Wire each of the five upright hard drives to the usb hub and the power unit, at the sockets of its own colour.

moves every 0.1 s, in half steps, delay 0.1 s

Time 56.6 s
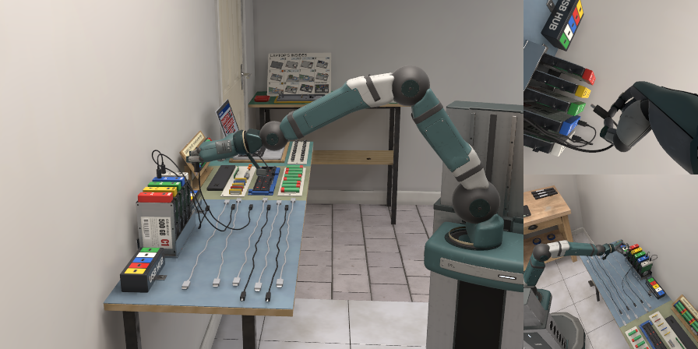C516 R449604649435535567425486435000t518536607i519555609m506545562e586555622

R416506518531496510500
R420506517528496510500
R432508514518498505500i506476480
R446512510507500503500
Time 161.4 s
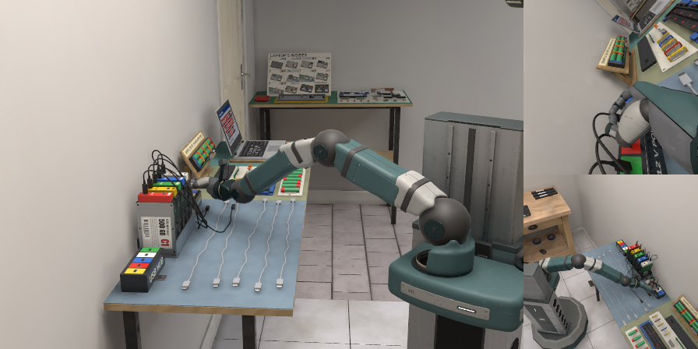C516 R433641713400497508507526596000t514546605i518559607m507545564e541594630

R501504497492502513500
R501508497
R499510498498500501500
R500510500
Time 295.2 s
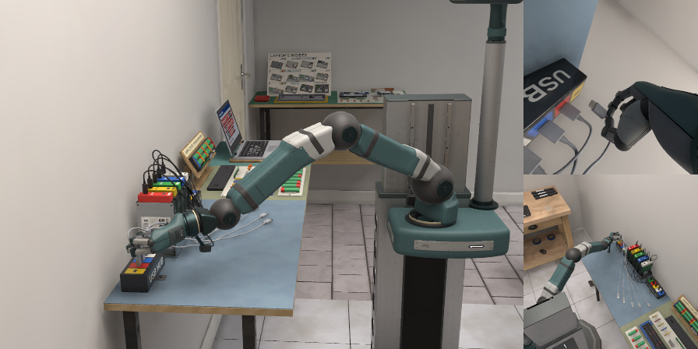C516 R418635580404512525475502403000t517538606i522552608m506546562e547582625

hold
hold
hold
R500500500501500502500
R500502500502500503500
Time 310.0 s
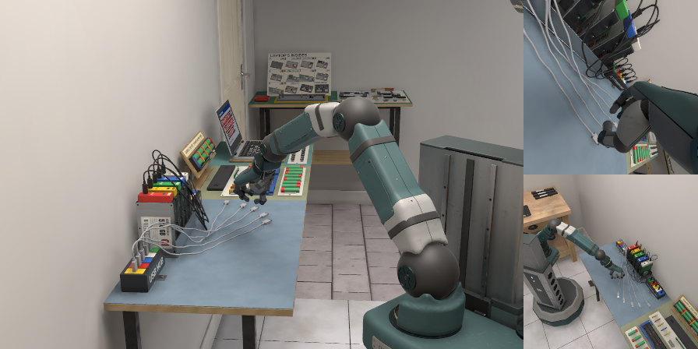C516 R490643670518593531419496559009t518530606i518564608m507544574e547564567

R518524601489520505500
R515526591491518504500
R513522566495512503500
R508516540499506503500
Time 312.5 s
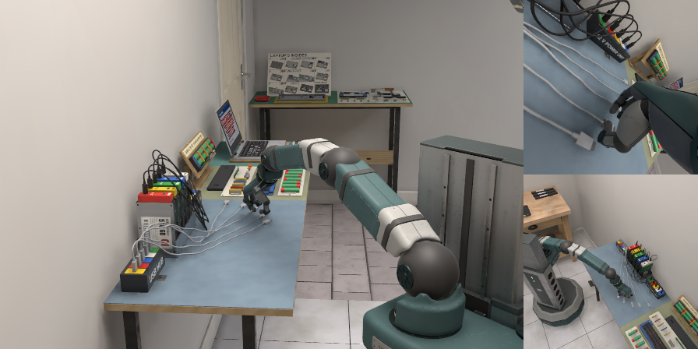C516 R493662696518597516432500574009t518530606i518564608m507544574e543596589

R498516501
R497512502
hold
hold
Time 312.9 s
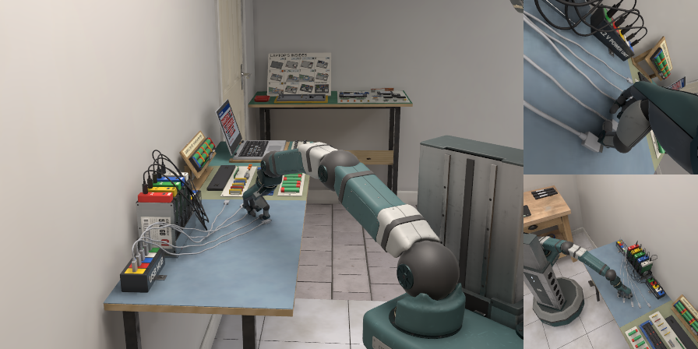C516 R492666696518597517432500574009t517530606i518564608m507544574e542598590

hold
Rt500505500i500495500
hold
Ri500495500
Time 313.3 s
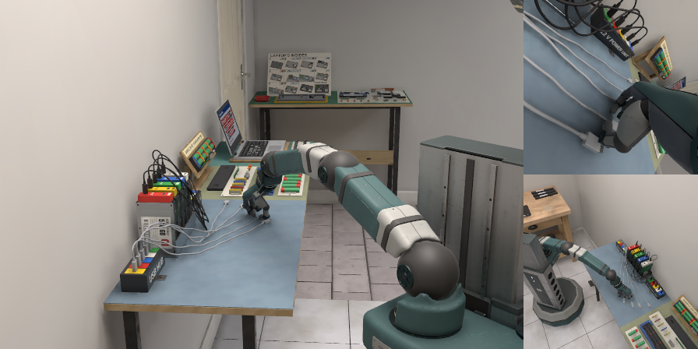C516 R492666696518597516432500573008t517530606i518563608m507544574e542598590

Ri501495500
Rt501501500i501495500
Rt501497500i501495500
Rt500496500i500495500
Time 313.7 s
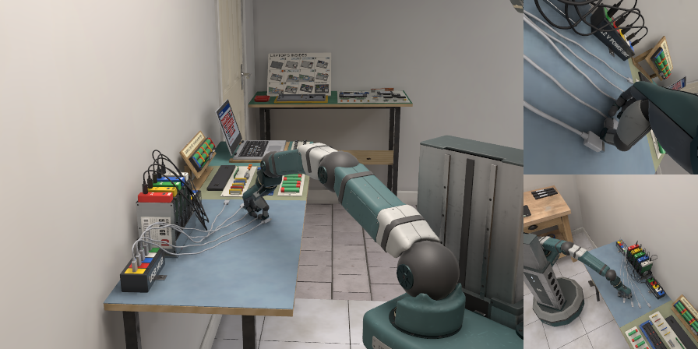C516 R492666696518597516432500574000t517535606i519557608m507544574e542598590

Rt500499500i500499500
Rt500503499i500499498m500500499
Rt501506498i501497497m500500497
Ri501496498
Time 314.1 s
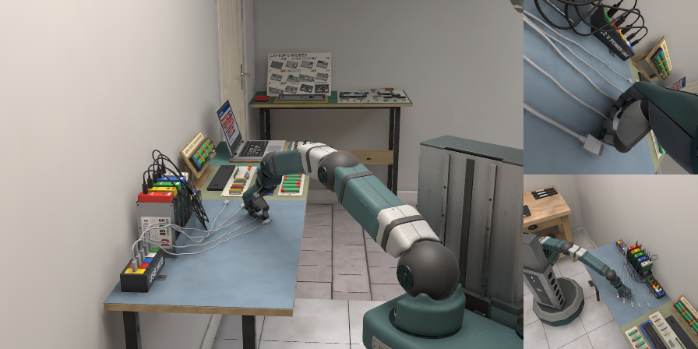C516 R492666696517597516432500574000t518533606i519554607m507544574e542598590

Rt500504499m500500497
Rt500503499m500500497
Rm500500497
Rt500504499i500496499m500500497
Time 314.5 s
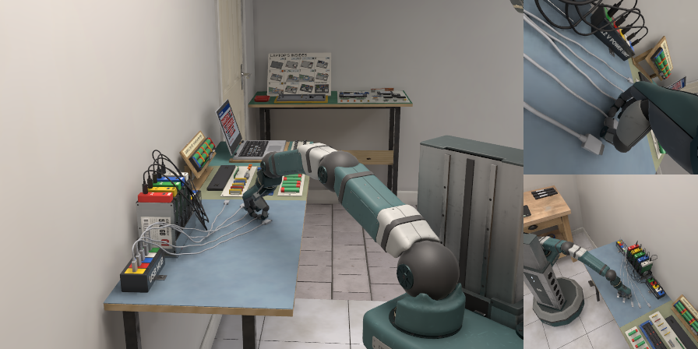C516 R492666696518597516432500574000t518536606i519553607m507544570e542598590

Rt500504498m500500497
Rm500500497
Rt500505498i501495498m500500497
hold
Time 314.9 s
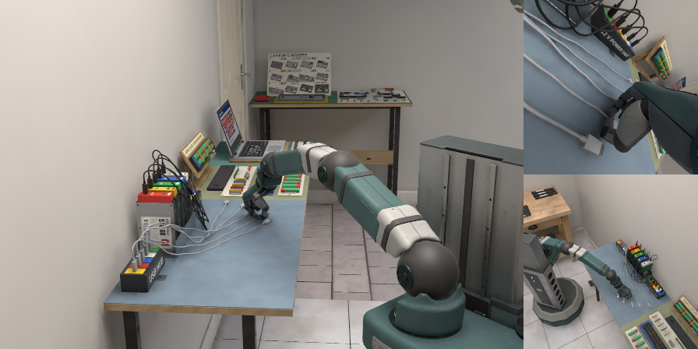C516 R492666696517597516432500574000t518536606i519553607m507544567e542598590

R500494500t501509496i502492496m500501498
R500482500t502514492i503488492
R499464496t502515492i502487491
R498448489499502503500t501510495i499491494m500501499
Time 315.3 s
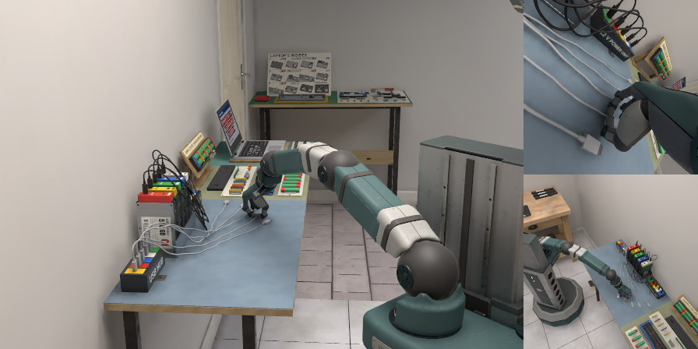C516 R492665696518597516432500574000t518538606i522551608m507545564e542597590

R492442477501508509500t501506498i500494497
R487444458501516519500t501503499i501496498
R484446448500522524500m500499502
R485450445499524527500m500499503
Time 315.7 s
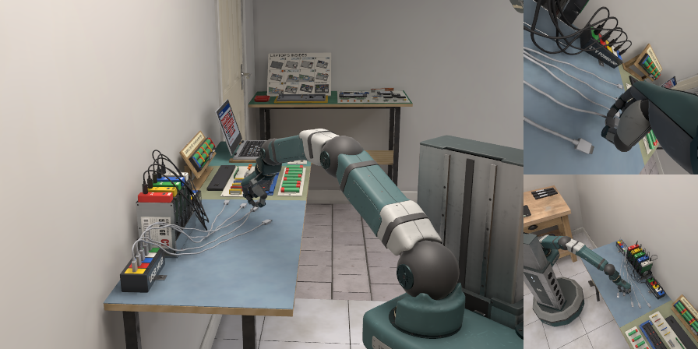C516 R490653691511598516437495578000t517538606i519552609m507545563e544585584

R484456448497524528500
R484458451497522528500
R485460452497522528500m500500502
R486462454496522529500
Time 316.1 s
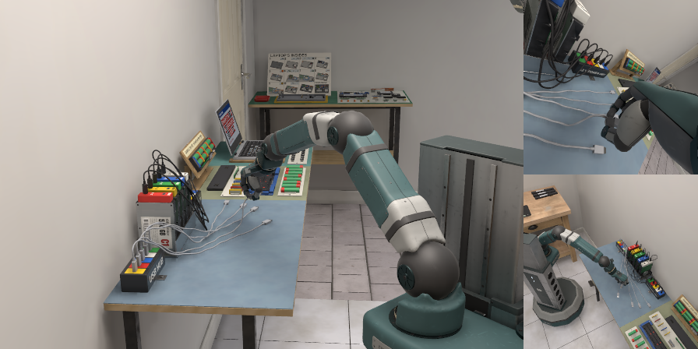C516 R486643679493599514454484587000t517538606i519552609m507544566e546570574

R487464456496522529500
R488466457497520531500
R487466456495520532500
R487466456494518531500
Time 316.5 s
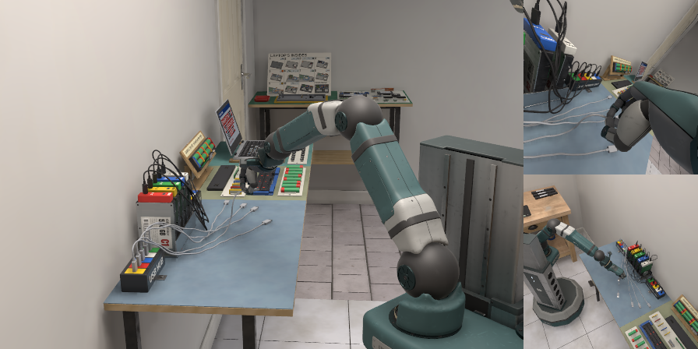C516 R483635670472595515473477594000t517538606i519552609m507544567e549561564

R488466460494518531500
R488468460492516532500
R487468458492516532500
R488468457493514533500
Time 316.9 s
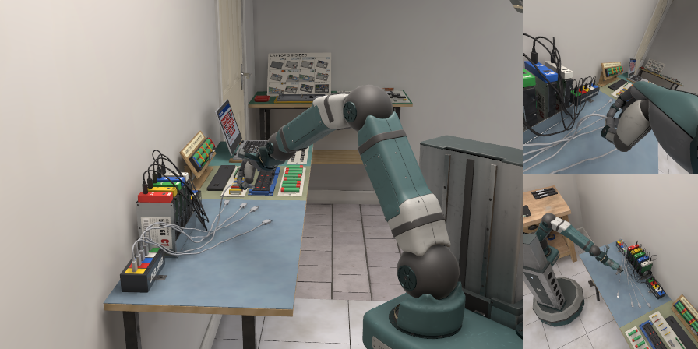C516 R480627661452586516492478597000t517538606i519552609m507544568e552554556

R488468457493514533500
R487470458492514534500
R485470460491512533500
R483470461491510533500
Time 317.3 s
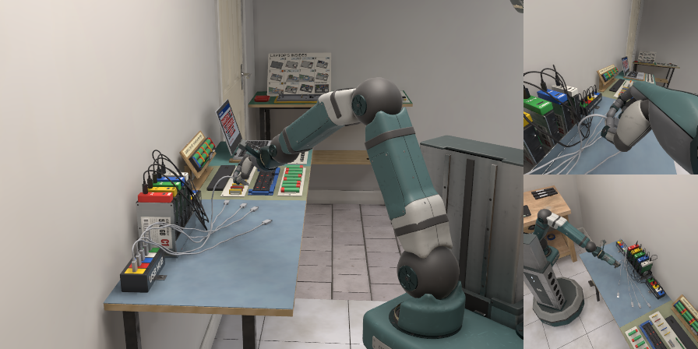C516 R476620652433572518508483598000t517538606i519552609m507544568e555550548

R479470461489510534500
R473472460489508534500
R470474462489506534500
R464476464487506535500
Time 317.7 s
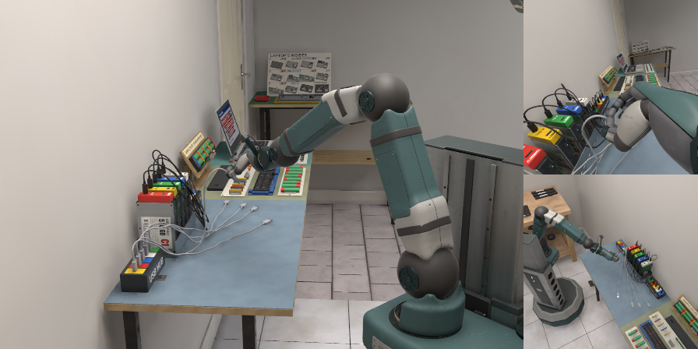C516 R472613643418555518518494598000t517538606i519552609m507544568e557547542

R457478469487504535500t501505498i501495496m500500499
R451482473487502535500
R446488481485502534500t501506498i501494496m500500498
R439496488485500534500
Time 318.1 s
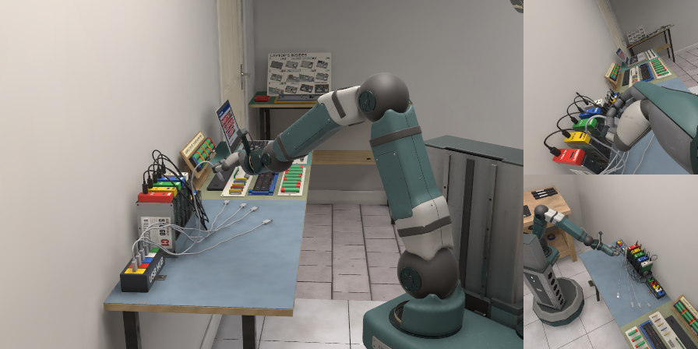C516 R463607637407533517521508597000t517538606i520552608m507544567e556547541

R435500493485500534500t501506497i501493495m500500497
R430502496483500533500
R430504496485498532500
R436506497486498529500
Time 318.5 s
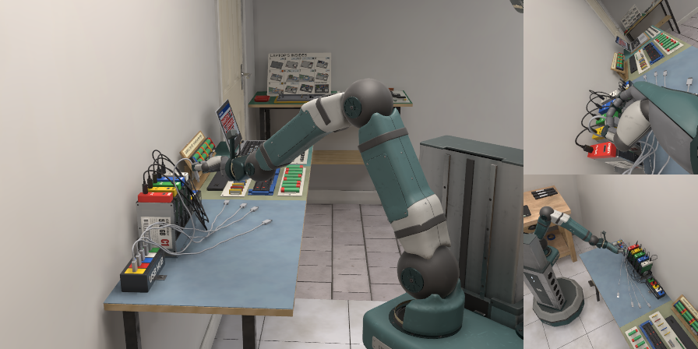C516 R448606635402511515517525595000t517538606i521552608m507544564e549551545

R440508497489496519500t501506497m500501499
R446510498495496511500
R456510498498496504500
R468510500498496501500
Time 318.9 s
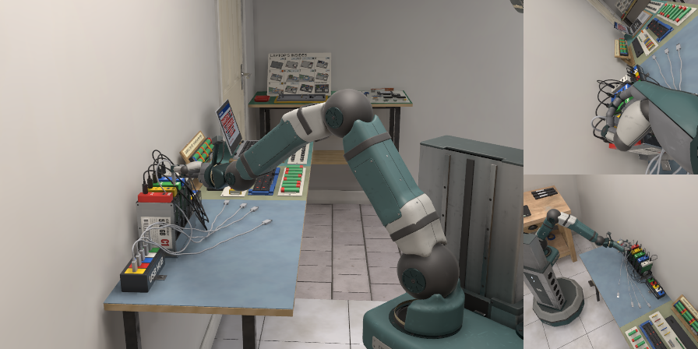C516 R435607634401497512510535593000t517538606i521552608m507545563e540556549

R478506500
R486504500
R492502498
hold
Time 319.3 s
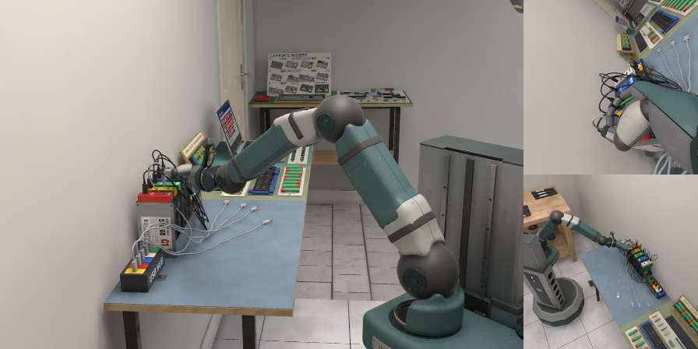C516 R429608634401496510508536593000t517538606i521552608m507545563e537559551

hold
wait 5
R502500499
hold
hold
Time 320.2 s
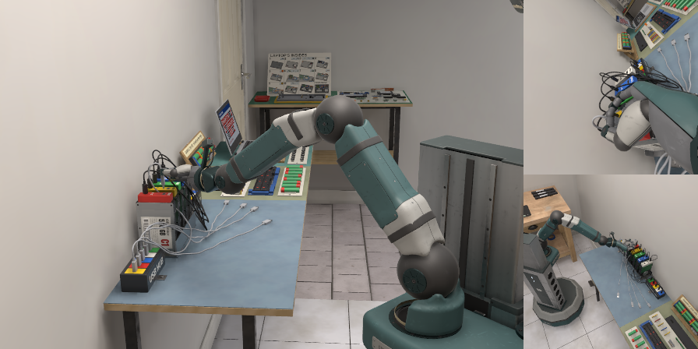C516 R429608634401496510508536593000t517538606i521552608m507545563e537559551

hold
R500502500498500501500
R501504497497500502500
R501504497497500502500
R502502499495500503500
